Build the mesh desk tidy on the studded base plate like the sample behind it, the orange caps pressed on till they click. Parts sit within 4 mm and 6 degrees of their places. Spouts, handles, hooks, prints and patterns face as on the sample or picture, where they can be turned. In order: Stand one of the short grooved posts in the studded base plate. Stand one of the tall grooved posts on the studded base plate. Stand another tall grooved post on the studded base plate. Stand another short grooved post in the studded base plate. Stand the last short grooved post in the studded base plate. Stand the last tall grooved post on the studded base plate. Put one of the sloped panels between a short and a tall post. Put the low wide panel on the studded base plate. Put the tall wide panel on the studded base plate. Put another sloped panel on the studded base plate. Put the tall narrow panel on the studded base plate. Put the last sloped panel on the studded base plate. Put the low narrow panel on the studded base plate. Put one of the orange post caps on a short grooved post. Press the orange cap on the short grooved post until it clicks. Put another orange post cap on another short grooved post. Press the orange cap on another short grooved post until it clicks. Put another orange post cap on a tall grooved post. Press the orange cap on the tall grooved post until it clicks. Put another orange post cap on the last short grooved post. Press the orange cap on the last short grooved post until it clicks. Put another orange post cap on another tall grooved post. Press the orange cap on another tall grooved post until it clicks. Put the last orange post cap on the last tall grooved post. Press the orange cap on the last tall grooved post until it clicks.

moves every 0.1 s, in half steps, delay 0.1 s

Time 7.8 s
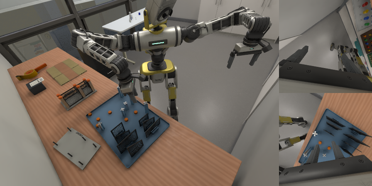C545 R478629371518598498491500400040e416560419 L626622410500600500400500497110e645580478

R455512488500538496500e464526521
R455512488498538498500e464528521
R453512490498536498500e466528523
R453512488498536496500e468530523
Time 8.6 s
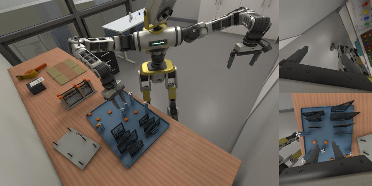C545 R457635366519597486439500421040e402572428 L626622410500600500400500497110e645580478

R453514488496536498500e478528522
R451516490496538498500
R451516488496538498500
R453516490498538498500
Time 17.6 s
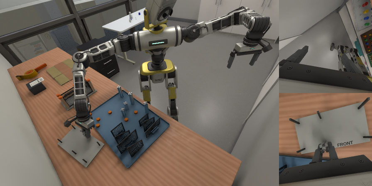C545 R400672344483594470414501551019e399594426 L626622410500600500400500497110e645580478

hold
R496510500500500502521
hold
hold
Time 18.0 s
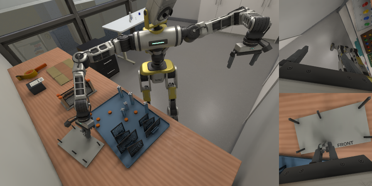C545 R400673344483594470414500551027e399594426 L626622410500600500400500497110e645580478

R500500498500500500500
R500496500
R500468500e497482506
R502430500
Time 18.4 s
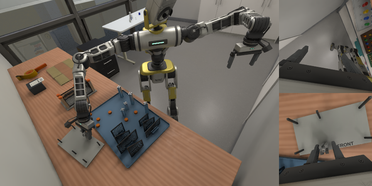C545 R399674343482594471414500551040e400594426 L626622410500600500400500497110e645580478

R515426507500496500500
R533446515498492500500
R556464523498486502500
R576470531498482502500
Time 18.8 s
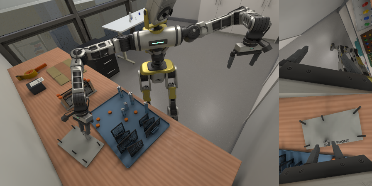C545 R403660345483594469413500549040e397589430 L626622410500600500400500497110e645580478

R589474536496478502500
R595478538496476502500
R597480541496474502500e497492508
R597482541496474502500e500486504
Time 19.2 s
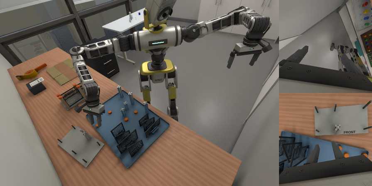C545 R421654352487592464406500535040e395588434 L626622410500600500400500497110e645580478

R599484541494474499500
R601486541494474499500
R599488541496474500500
R599488541496474500500
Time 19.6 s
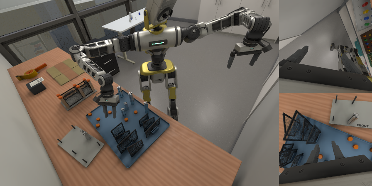C545 R442651361493591458401500516040e395586433 L626622410500600500400500497110e645581478

R601490541496474500500e523482466
R601492541494474499500
R601492541494474499500
R599494543496474500500
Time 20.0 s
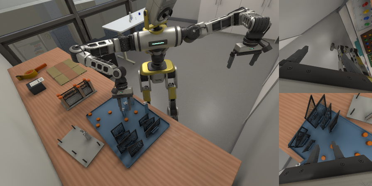C545 R464648369502589454400500497040e400583426 L626622410500600500400500497110e645581478

R593496540496476500500
R581500535496480498500e546488454
R564502528496484498500
R548504520498488500500
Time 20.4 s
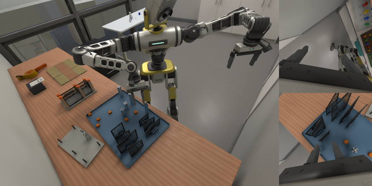C545 R483648378510587452402500479040e409581416 L626622410500600500400500497110e645581478

R531508513500492500500
R516508505
R504504500500498498500
hold
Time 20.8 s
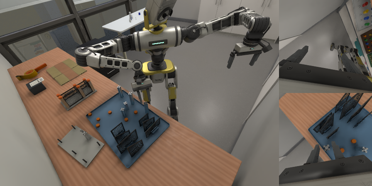C545 R491649381513587452404500473040e414581411 L626622410500600500400500497110e645580478

R500500500
hold
hold
hold
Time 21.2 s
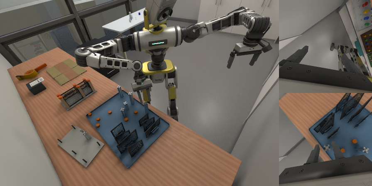C545 R491649381514587452404500473040e414581411 L626622410500600500400500497110e645580478

R498518500500498500500
R498536498500496502500
R498548498500496502500
R500550500e507528491
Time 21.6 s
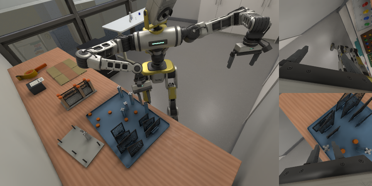C545 R491654381514587452404499471040e414583411 L626622410500600500400500497110e645580478

R500540500e507522493
R500526500e500514496
R500514502e500506498
hold
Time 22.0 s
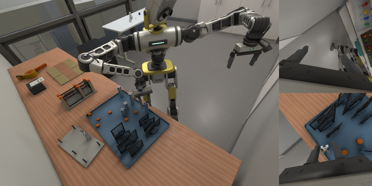C545 R491662381514587452404500471040e415588409 L626622410500600500400500497110e645581478

hold
R500500500500500500460
hold
hold
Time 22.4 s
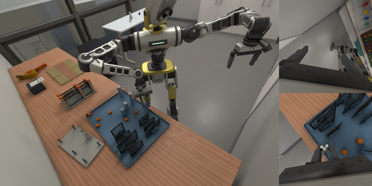C545 R491662381514587452404500471019e415588409 L626622410500600500400500497110e645581478

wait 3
R500488500
R496478498
R481470486498504500500
R460472474500510500500
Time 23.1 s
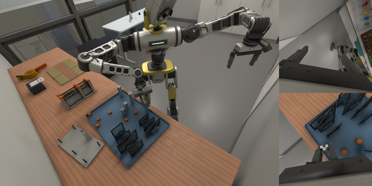C545 R490659381514587452404500471020e415587410 L626622410500600500400500497110e645581478

R439474463500514500500e458482541
R426476455500516500500e454486548
R416478450500520500500e455496550
R410482446500522500500e460500549
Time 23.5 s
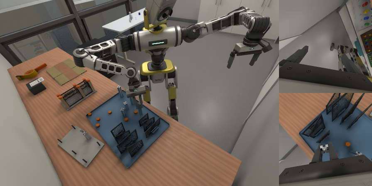C545 R479654374510587451402500479020e407584418 L626622410500600500400500497110e645580478

R407484444498522500500e464500547
R406484446498522500500e472502540
R408486446500522502500e479502530
R408486446500522502500e486502523
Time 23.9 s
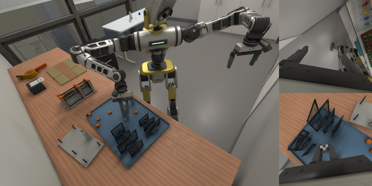C545 R459650362502586450400500496020e399584428 L626622410500600500400500497110e645580478

R408488446500522500500e490498517
R408488446500522500500
R408490446500520500500
R408490446498520502500
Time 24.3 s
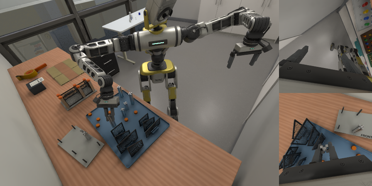C545 R439648350494587451401500512020e397584431 L626622410500600500400500497110e645581478

R408490446498522502500
R408490446500522500500
R408492446500522500500
R408494448500522500500e516498475
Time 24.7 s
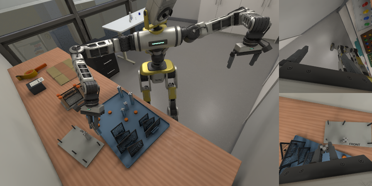C545 R419646339486587452404500527020e398585430 L626622410500600500400500497110e645581478

R408494446498522502500e523496466
R408496446498522502500
R418500453500520502500
R429502460500516500500
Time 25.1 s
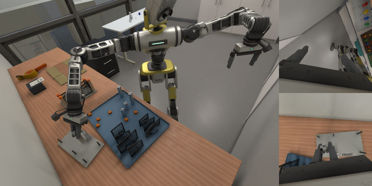C545 R399645327479587455409500542020e402585423 L626622410500600500400500497110e645581478

R444506469500512500500
R460508476500510502500
R475508486498506502500
R489506493
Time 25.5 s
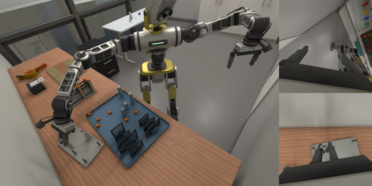C545 R387646320474587457414500551020e409588415 L626622410500600500400500497110e645581478

R496504498500502500500
hold
R500500500
hold
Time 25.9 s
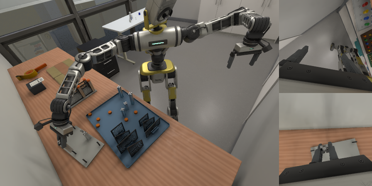C545 R385647319473586457415500553020e410589414 L626622410500600500400500497110e645581478

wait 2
R502504502500498500500
R502508502
R500508502
R498508500
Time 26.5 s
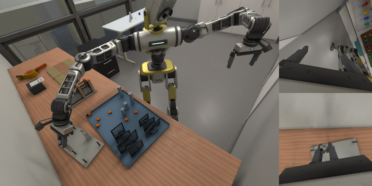C545 R385648320474586457414500552020e410590414 L626622410500600500400500497110e645581478

R500508500
R500510500
R500512500
R500514500
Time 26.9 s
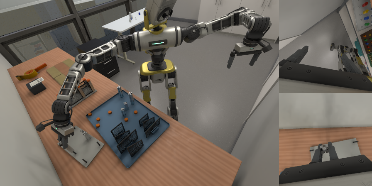C545 R385650320474586457415500552020e410591414 L626622410500600500400500497110e645581478

hold
R500508500
hold
hold
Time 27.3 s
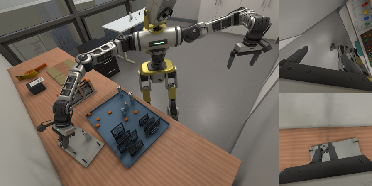C545 R385651320474586457415500552020e410591414 L626622410500600500400500497110e645581478

R500522500
R500536500
R500548500
R500552500
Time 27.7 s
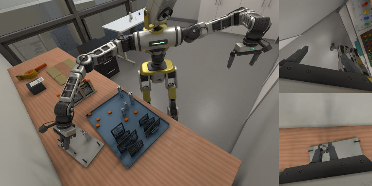C545 R385654320474586457415500552020e410592413 L626622410500600500400500497110e645581478

R500544500
R500532500
R500522500
R500516500
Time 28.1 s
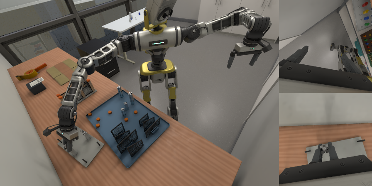C545 R385660320474586457415500552020e411596412 L626622410500600500400500497110e645581478

hold
hold
R500516500502500498520
hold
R498508498500500500500
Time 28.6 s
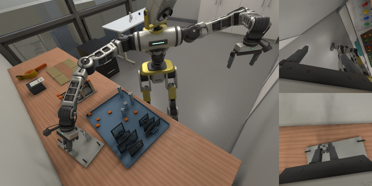C545 R385661320474587457415500552034e411596412 L626622410500600500400500497110e645581478

hold
R500478500
R500444500
R505432508500496500500
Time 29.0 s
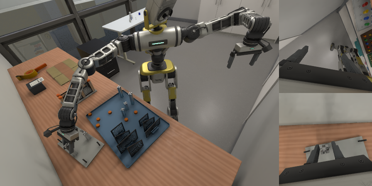C545 R385661320474587457414500552040e411596412 L626622410500600500400500497110e645581478

R516450525498486500500
R524474544498478502500
R531484559498472502500
R538486568498466500500e445488581
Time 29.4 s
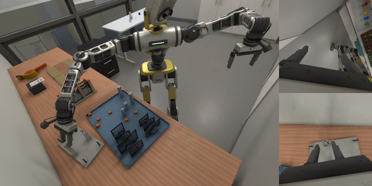C545 R388650325477586454410500544040e403589421 L626622410500600500400500497110e645581478

R544488572498464500500e452492584
R546490574496462500500
R546494574496462500500
R546492574496462500500
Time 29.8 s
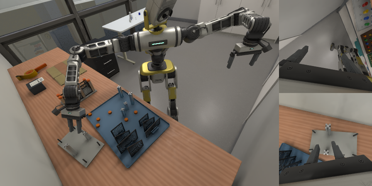C545 R397648340489585448402500520040e393589439 L626622410500600500400500497110e645581478

R545494576498462500500
R545494576498462500500
R545494576498462500500
R544496576496462500500
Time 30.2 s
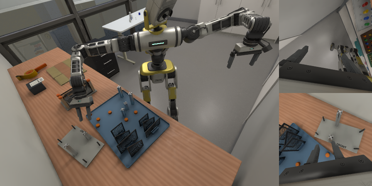C545 R407646356504583445400500492040e388594456 L626622410500600500400500497110e645581478

R544498576496462498500
R545498578498462498500
R545498578498462498500
R545498578498462498500
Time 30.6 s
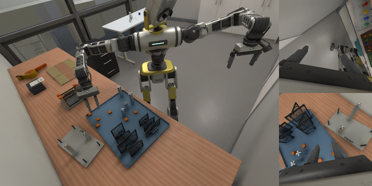C545 R417645372520582446406500465040e387599472 L626622410500600500400500497110e645581478

R543498578498462498500
R543498578498462498500e517528560
R545500580498462496500
R545502580498462496500
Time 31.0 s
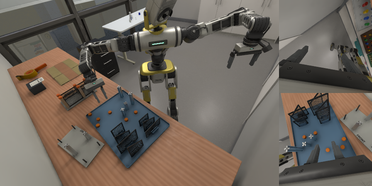C545 R426644389535580452420499441040e390605486 L626622410500600500400500497110e645581478

R543504580498462498500
R543502580498462498500e524518550
R543502580498462496500e526520548
R542504576498464496500e526516544
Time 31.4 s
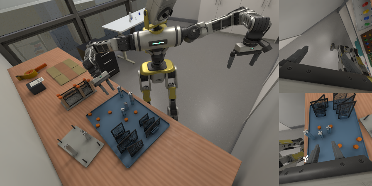C545 R436645407549578462439500421040e395609498 L626622410500600500400500497110e645580478

R536508569500468498500e523508538
R529510557500474498500e519504532
R522510544500480498500e516504521
R515510529500486498500e511504515
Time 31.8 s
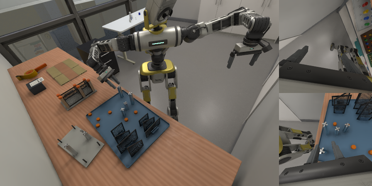C545 R444646421558577474459499409040e400611507 L626622410500600500400500497110e645581478

R509510515
R503508506
R500504502
hold
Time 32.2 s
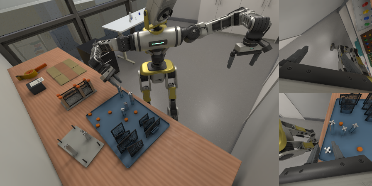C545 R446648426560577477465500406040e402612509 L626622410500600500400500497110e645581478

hold
hold
hold
R498518498
R498536496
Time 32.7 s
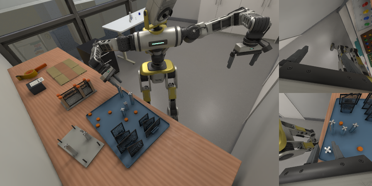C545 R446648426560577477465500406040e402612509 L626622410500600500400500497110e645581478

R498548498
R498552498e500504498
R498542500e500504496
R500526500e500504496
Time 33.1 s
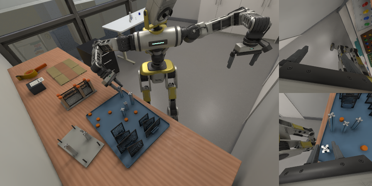C545 R446659425560576477465500406040e402612509 L626622410500600500400500497110e645581478

R500514500
hold
hold
R500498500502500500460
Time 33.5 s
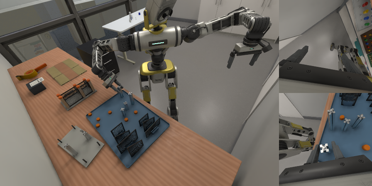C545 R446661425560577477465500406040e402612508 L626622410500600500400500497110e645581478

hold
R500500500
hold
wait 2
R500490500
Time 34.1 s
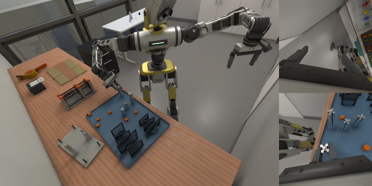C545 R446661425560577478465500406019e401612508 L626622410500600500400500497110e645581478

R498478498
R485472485500508500500
R471472467500518500500
R456476452500526500500e493508487
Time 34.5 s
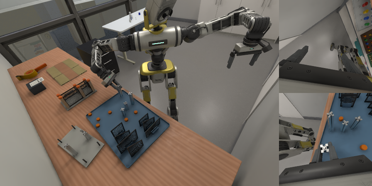C545 R444657424560577477463501407020e401611508 L626622410500600500400500497110e645581478

R447480441498532500500
R440482434498534500500
R436484432500536500500
R436486432500538500500e483496468
